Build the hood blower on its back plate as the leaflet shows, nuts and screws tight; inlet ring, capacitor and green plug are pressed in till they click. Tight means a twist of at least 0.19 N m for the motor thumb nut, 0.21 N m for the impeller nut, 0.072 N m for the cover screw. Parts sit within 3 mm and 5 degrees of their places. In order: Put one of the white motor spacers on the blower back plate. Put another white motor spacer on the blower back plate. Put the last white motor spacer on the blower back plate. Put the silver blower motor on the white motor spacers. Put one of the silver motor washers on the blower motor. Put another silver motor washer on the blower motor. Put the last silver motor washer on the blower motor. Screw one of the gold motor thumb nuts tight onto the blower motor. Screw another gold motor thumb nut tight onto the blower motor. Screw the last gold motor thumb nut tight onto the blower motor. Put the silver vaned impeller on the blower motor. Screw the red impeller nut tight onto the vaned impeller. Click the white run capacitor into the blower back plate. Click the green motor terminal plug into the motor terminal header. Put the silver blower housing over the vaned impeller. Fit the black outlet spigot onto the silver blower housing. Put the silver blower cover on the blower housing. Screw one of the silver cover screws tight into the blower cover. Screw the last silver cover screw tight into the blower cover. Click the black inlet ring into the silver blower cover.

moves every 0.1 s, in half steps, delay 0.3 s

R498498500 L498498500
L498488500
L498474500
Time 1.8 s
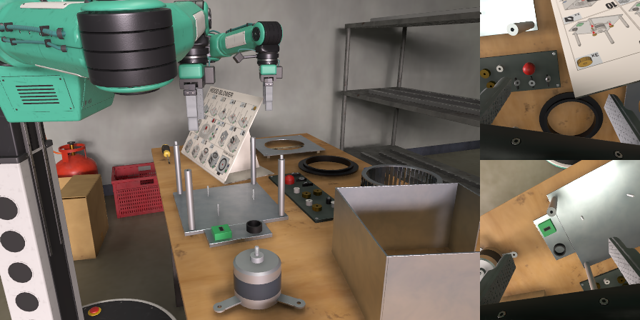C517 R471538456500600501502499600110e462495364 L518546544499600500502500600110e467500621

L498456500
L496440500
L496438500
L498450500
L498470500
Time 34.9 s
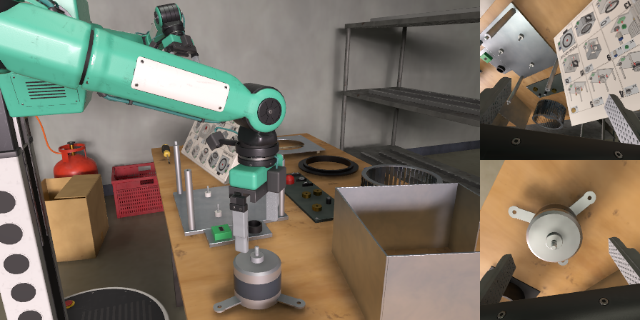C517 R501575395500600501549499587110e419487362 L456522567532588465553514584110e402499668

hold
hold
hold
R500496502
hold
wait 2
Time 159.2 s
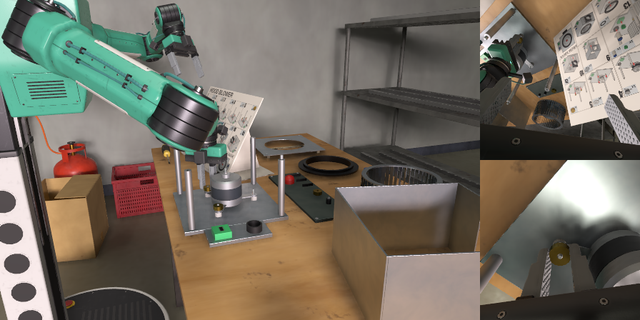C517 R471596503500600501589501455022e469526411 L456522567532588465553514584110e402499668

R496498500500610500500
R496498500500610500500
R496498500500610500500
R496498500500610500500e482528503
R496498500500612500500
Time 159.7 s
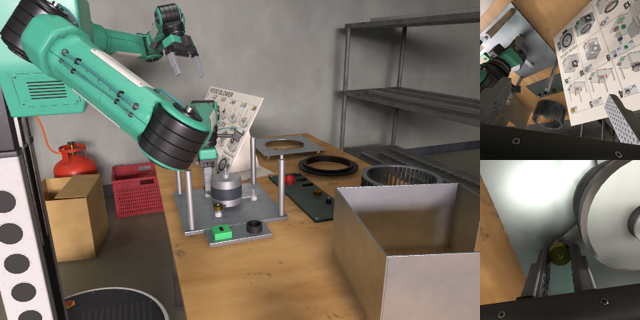C517 R471596503500600501509501400022e465533410 L456522567532588465553514584110e402499668

R496498500500610500500
R496498500500610500500
R496498500500610500500
R496498500500588500500e483524507
R496498500500544500500
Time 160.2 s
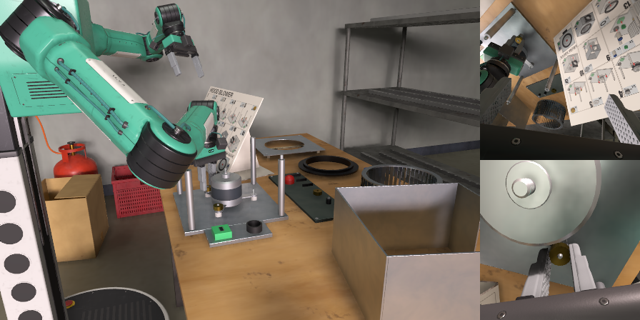C517 R471596503500600501420501439022e459542410 L456522567532588465553514584110e402499667

hold
hold
R496498500500498500510
R496498500500498500509
hold
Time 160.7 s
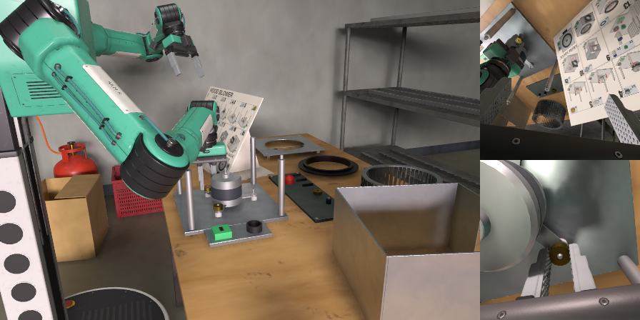C517 R471596503500600501401500485022e455547411 L456522568532588465553514584110e402499667

hold
R498500500500492500500
R498498500500456500500
R500498500500414500500
R500498500500392500500
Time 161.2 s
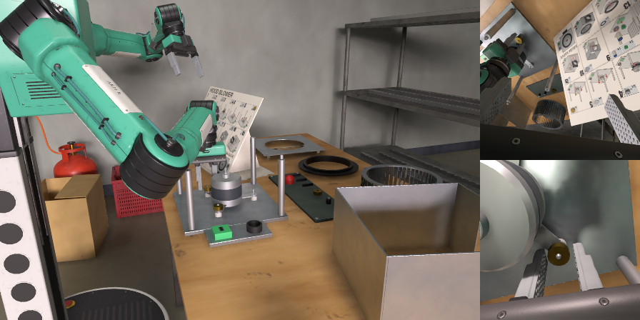C517 R470596503500600501401500484031e455547411 L456522567532588465553514584110e402499667

R498498500500390502500
R498498498500390500500
R498498498500390500500e526462498
R498498500500388500500
R498498500500388500500
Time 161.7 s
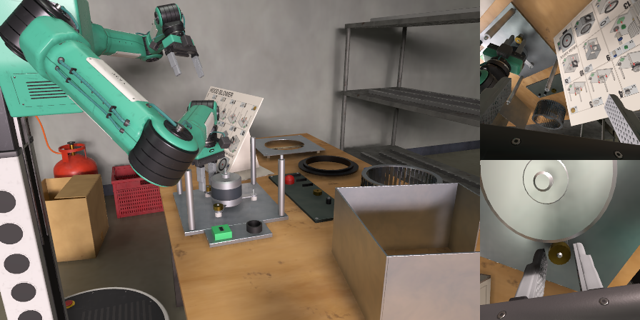C517 R470596503500600501444500417031e460541410 L456522567532588465553514584110e402499667

R498498500502390502500
R498498498500390502500
R500498498500388500500
R498498500502388500500e522464504
R498498500502390500500
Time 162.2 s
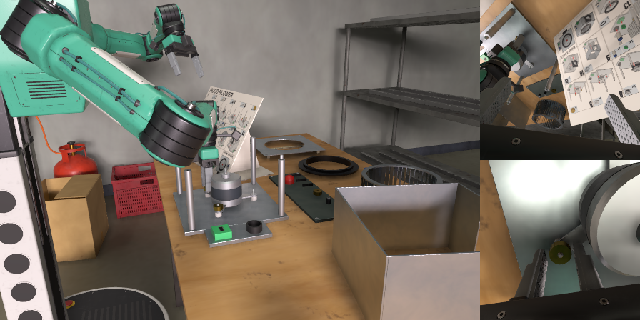C517 R470596503500600501540501409031e465532410 L456522567532588465553514584110e402499667

R500498500500390500500
R498498500500388500500
R498498500500388500500
R498498498500390500500
R500498500500390500500e517468509
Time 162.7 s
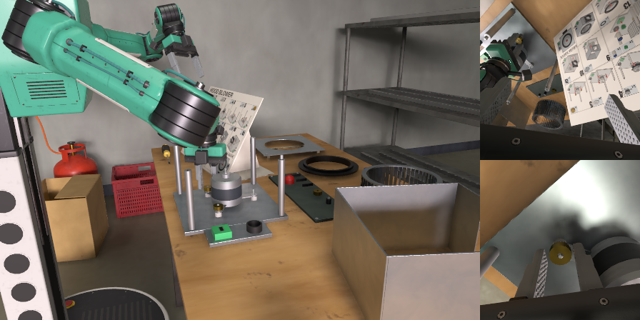C517 R470596503500600501599500486031e470524411 L456522567532588465553514584110e402499667

R498498500500388500500
R498498500500396502500
R498498500500434502500
R500498500500476500500
hold
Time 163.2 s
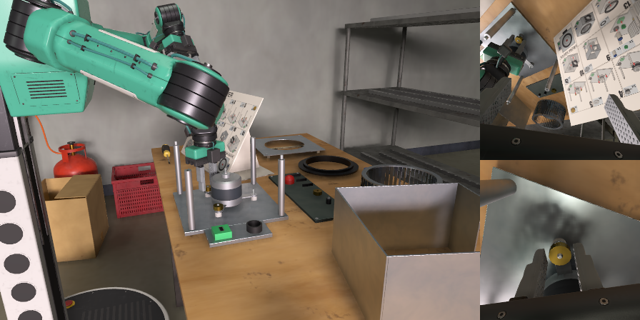C517 R470596503500600501564499577031e474516413 L456522567532588465553514584110e402499667

hold
R498498500500500500492
hold
R498498498500500500492
R498498500500500500492
hold
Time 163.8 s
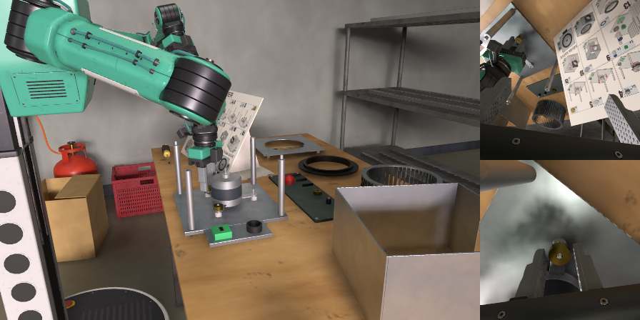C517 R470596503500600501548500588028e475515413 L456522567532588465553514584110e402499668

R498498500500500500492
R498498500500508500500
R498498500500542500500
R498498500500580498500
R498498500500598498500
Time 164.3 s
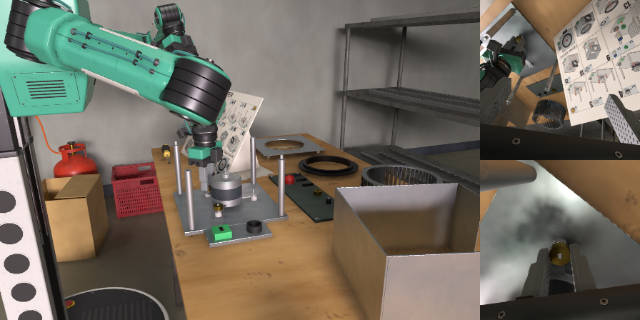C517 R470596503499600501548500588023e475515413 L456522567532588465553514584110e402499668

R498498498500602500500e488522495
R498498498500602500500
R498498498500602500500
R498498498500602500500
R496498500500604498500
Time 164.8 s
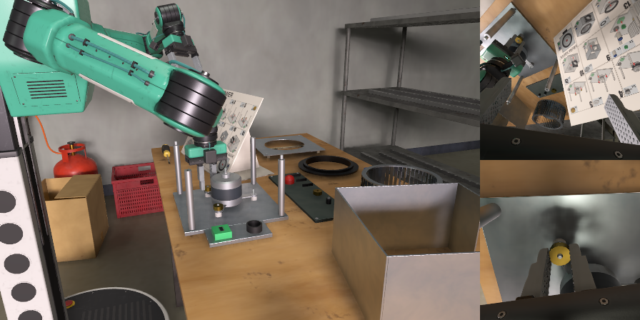C517 R470596503499600501595500531022e473520412 L456522567532588465553514584110e402499668

R496498500500604498500e488524499
R496498500500604500500
R496498500500604502500
R498500500500598500500
R498500500500564500500
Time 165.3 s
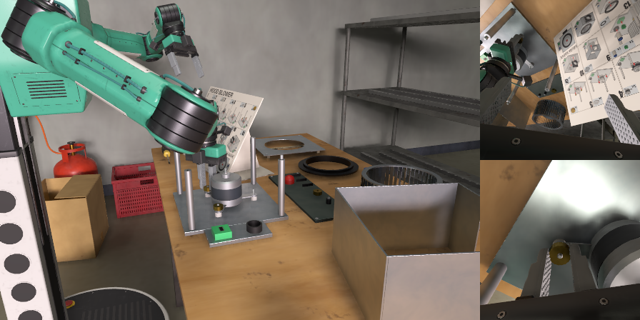C517 R470596503500600501581500442024e469526411 L456522567532588465553514584110e402499668

R498500500500524500500
hold
hold
R498500500500518500500
R498500500500534500500
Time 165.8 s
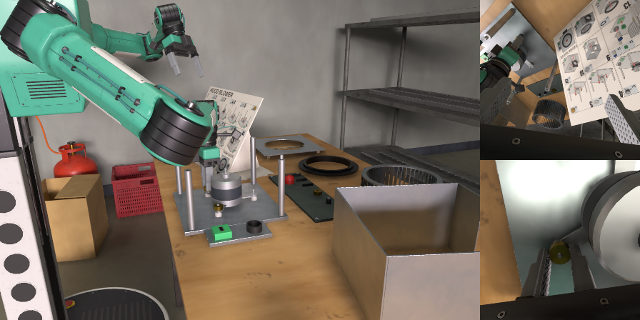C517 R470596503500600501538501407023e466532410 L456522567532588465553514584110e402499667

R498500500500528500500
hold
hold
R498500500500502500510
R498500500500502500508
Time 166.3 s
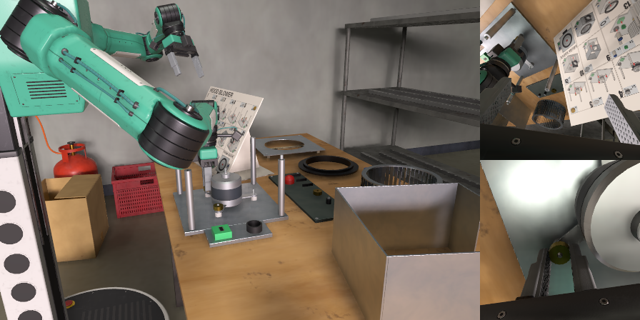C517 R470596503500600501523501403023e465533410 L456522567532588465553514584110e402499667

hold
hold
hold
hold
R498482500500500500505
R498464500
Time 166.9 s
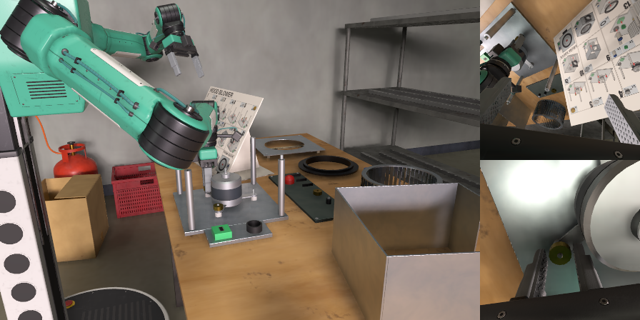C517 R470596503499600501522501402031e465533410 L456522567532588465553514584110e402499667

R498442500e514476499
R502426498e518466499
R514412499
R532414498
R562444496
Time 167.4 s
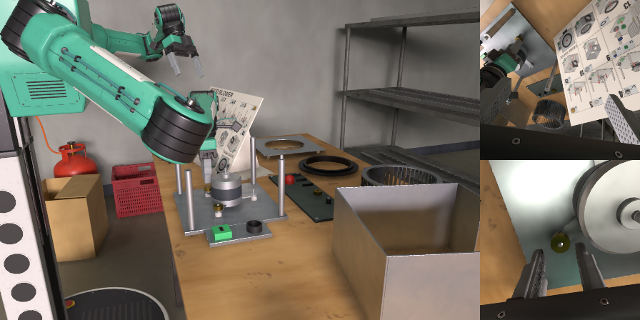C517 R470587503499600501522501402036e466531410 L456522567532588465553514584110e402499667

R589482494
R599508495
R601518495
R601520495
R603520495
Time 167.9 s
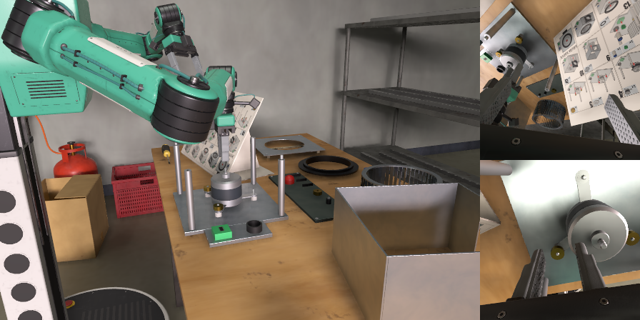C517 R486574503499600500522501402036e470522410 L456522567532588465553514584110e402499668

R603522495
R603522495
R601522493
R601520493
R601522495
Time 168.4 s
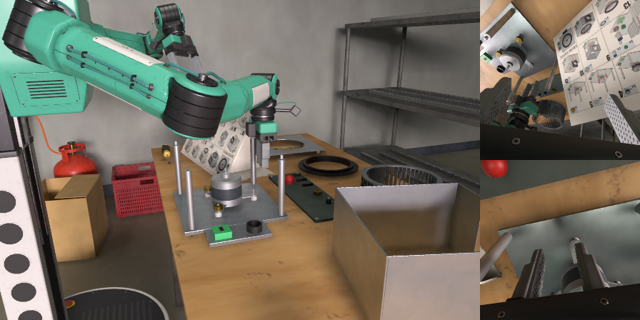C517 R513580502499600500522501402036e474522416 L456522567532588465553514584110e402499668

R601520495
R592518496
R579518496
R552520496
R526522498
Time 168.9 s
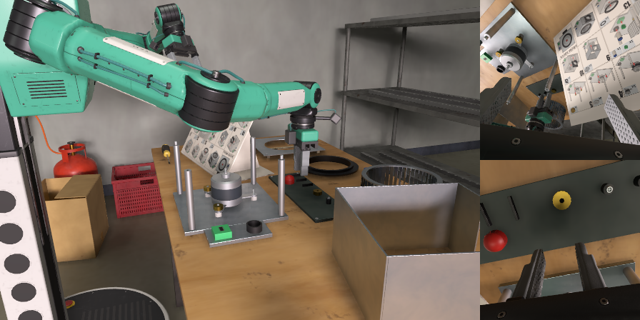C517 R540586500499600500522501402036e479521428 L456522567532588465553514584110e402499667

R508516499
hold
hold
hold
R498510502
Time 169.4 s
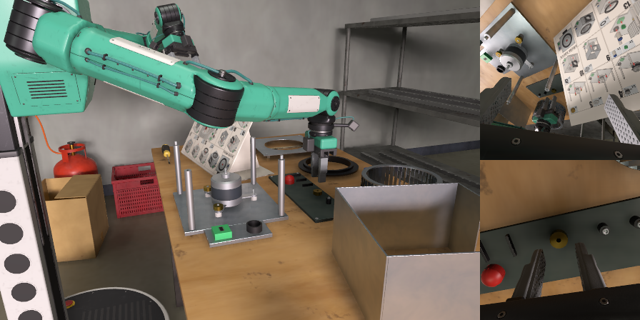C517 R550591500499600500522500402036e482522437 L456522567532588465553514584110e402499668

R498526502
R498538502498502500500
R498542500
R498536500
R498526500500500498500
R498512500
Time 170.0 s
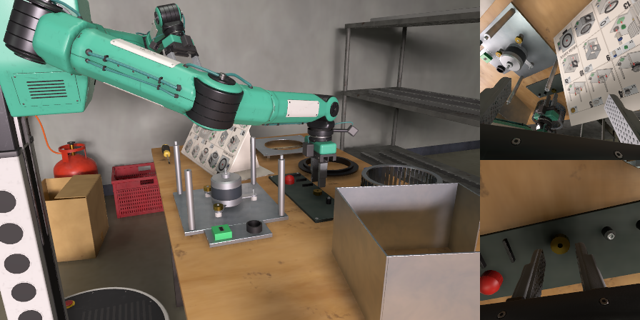C517 R550596500499600500521500402036e481523439 L456522567532588465553514584110e402499668

hold
hold
hold
R498498498500500500492
hold
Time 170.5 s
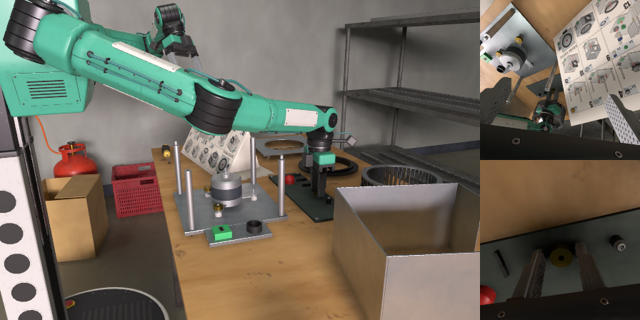C517 R550602501500600499521499402036e481526441 L456522567532588465553514584110e402499668

R498498500500500500492
R498496500500500500492
R498496500500500500492
hold
R498498500500500500492
hold
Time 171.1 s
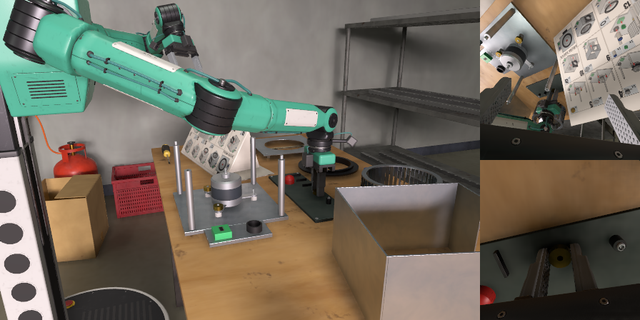C517 R550602501500600499521499402024e481526441 L456522567532588465553514584110e402499668

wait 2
R496484498
R492472497500498500500
R474466496500488500500
R452468495500478500500
R436474492500470500500
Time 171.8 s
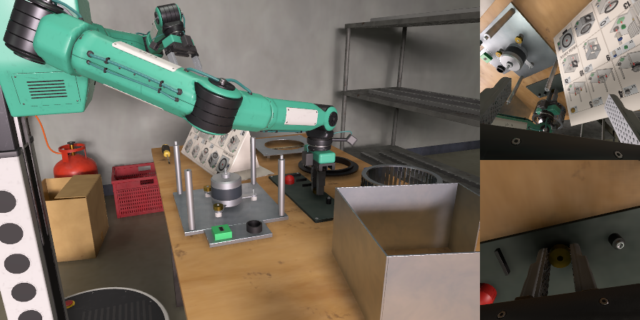C517 R550600501500600499521499402024e481526441 L456522568532588465553514584110e402499668

R430478491500466502500
R428482491500466502500
R426482491500466502500
R426484491500466502500
R426484491502466502500
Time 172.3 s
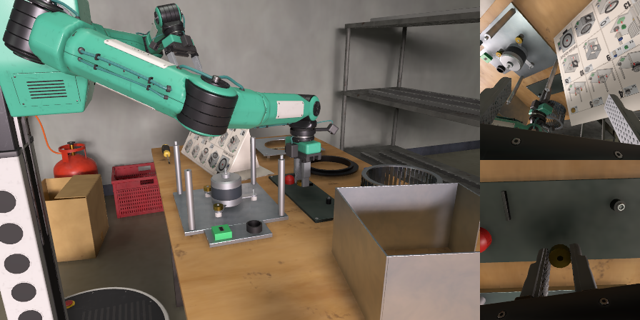C517 R536593499501600499543499410024e478523429 L456522567532588465553514584110e402499668

R426482491502466502500
R426482491500466502500
R428482491500466502500
R432484491500468502500
R444486494500474502500
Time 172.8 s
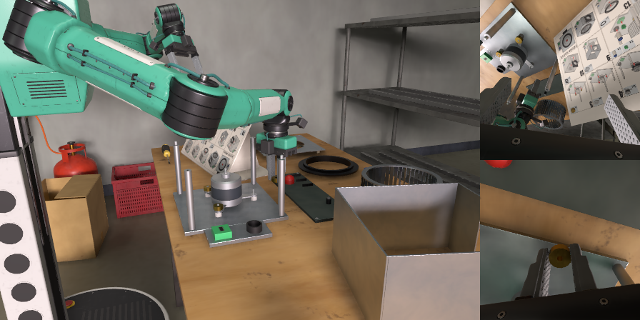C517 R518589497501600500568500427024e474522416 L456522567532588465553514584110e402499668

R458490495500480500500
R476494496
hold
R498498500500500502500
hold
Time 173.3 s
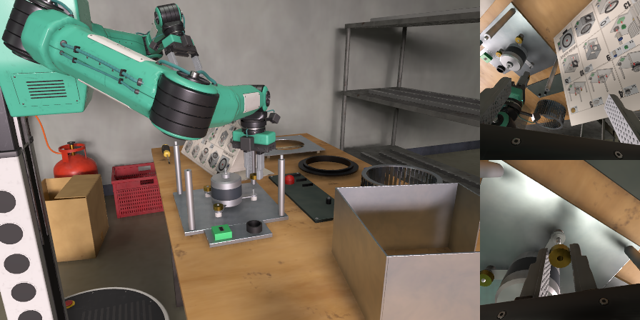C517 R504586495501600500584499446024e470520408 L456522567532588465553514584110e402499668

hold
R498508502500500498500
R498520502e504502506
R498528500500500498500
R500528500
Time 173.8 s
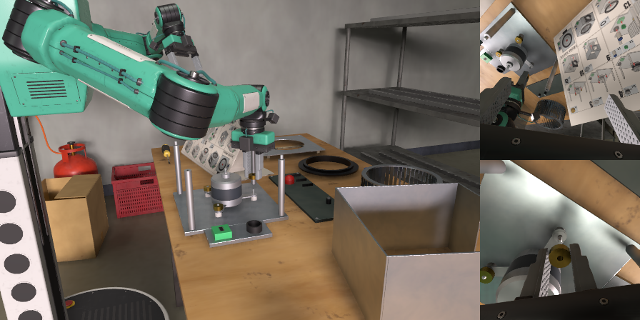C517 R503586495500600500584500446024e470520408 L456522567532588465553514584110e402499668

R498528500
R498524500
R498520500
R498516500
R498508500
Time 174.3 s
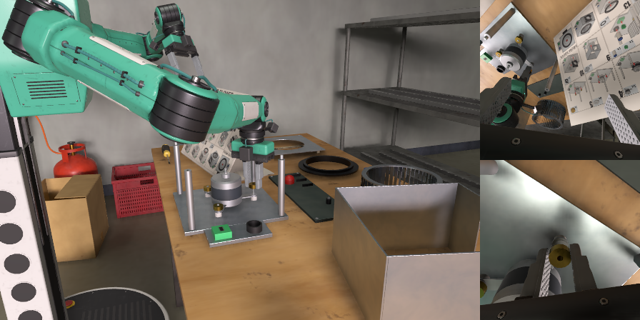C517 R503593495501600500584499446024e470522409 L456522567532588465553514584110e402499667

R498502500
hold
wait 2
R496500500500506498500
R496500500500540498500
R496500498500578500500
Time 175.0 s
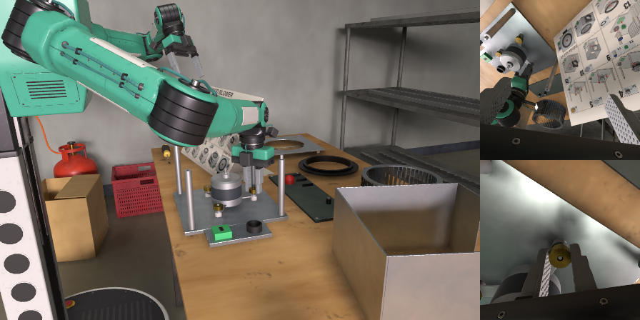C517 R503596495501600500584499446024e470523409 L456522567532588465553514584110e402499667

R496500498500598500500
R496500500502602498500
R494500500502602498500
R494500500500602498500
R494500500500602500500
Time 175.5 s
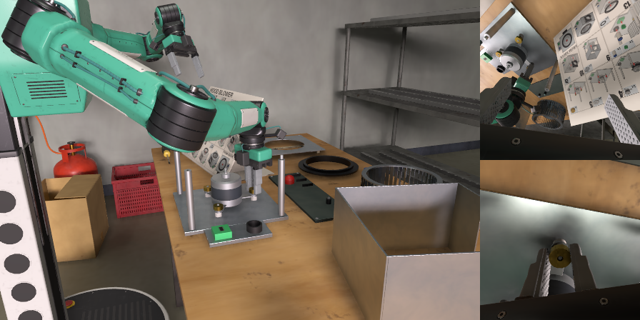C517 R503596495501600500551499414024e468526409 L456522567532588465553514584110e402499668

R498500500500602500500
R498500500502604500500e492520505
R496500498502602498492
R496500498500602498500
R496500498500602500500
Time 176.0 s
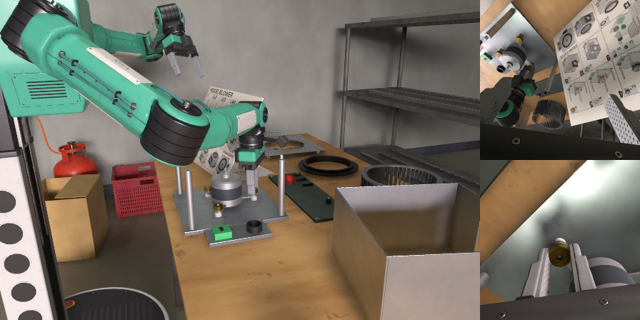C517 R503596495501600500461500408023e465532410 L456522567532588465553514584110e402499668

R494500498502602500500
R494500498502596498500
R494500498500560500500
R494500498500522500500
hold
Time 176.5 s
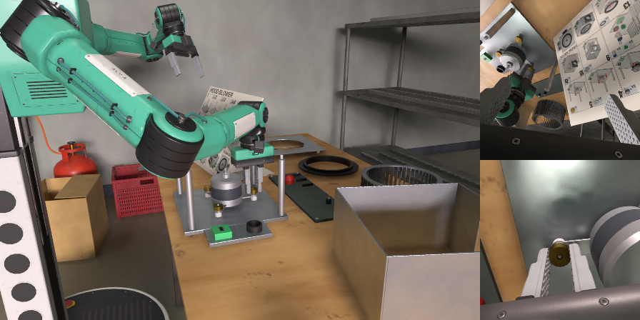C517 R503596495501600500403501477022e462538411 L456522568532588465553514584110e402499668

hold
R494500498500500502510
R494500498500500502509
hold
hold
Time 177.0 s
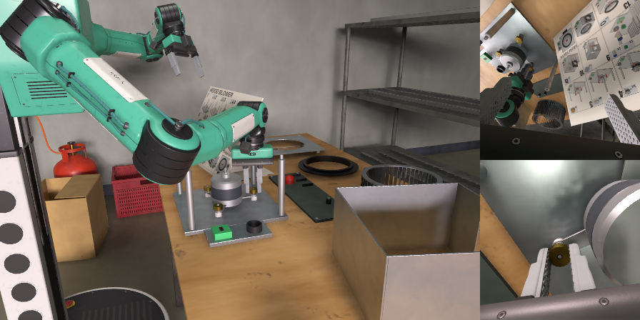C517 R503596495502600500400502503022e461540411 L456522567532588465553514584110e402499667

R500498500498474500500
R498498500498432500500
R498498498500402500500
R498498498500392500500e519468493
R500498500500390502500
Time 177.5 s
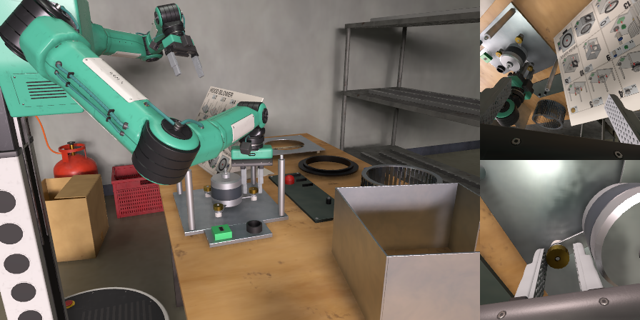C517 R503597495501600500400501497031e461540411 L456522567532588465553514584110e402499667

R500498500500390502500
R500498500500390502500
R498498500500392500500
R498496500500390500500
R498498500500390500500
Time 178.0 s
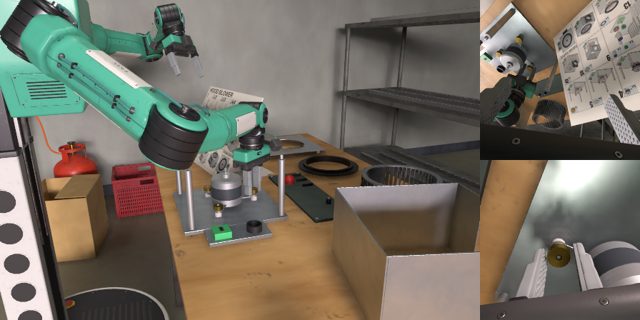C517 R503597495501600500445500417031e465533410 L456522567532588465553514584110e402499667

R500498500498390502500
R500498500498390502500
R498498502500390502500e514474503
R498498500500392500500
R498498500500392500500
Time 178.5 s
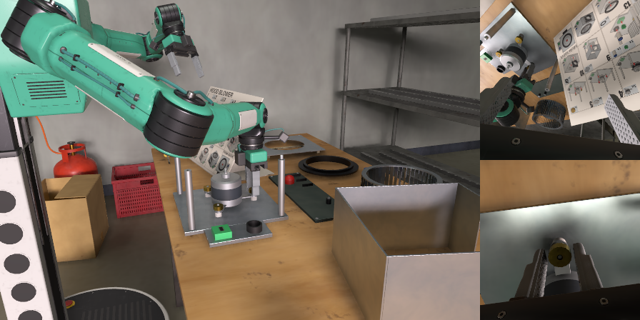C517 R503597495501600500541499409031e468527409 L456522567532588465553514584110e402499667

R498498500500390502500
R498496500500390502500
R498498500498390502500
R498498500498390500500
R498498500500390500500
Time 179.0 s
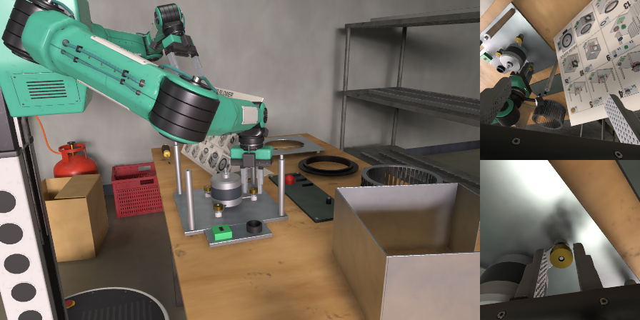C517 R503597495501600500599499485031e470521409 L456522567532588465553514584110e402499668

R498498500500390502500e512478505
R498498500498390502500
R498498500498390502500
R496498500500390502500
R498498498500390502500
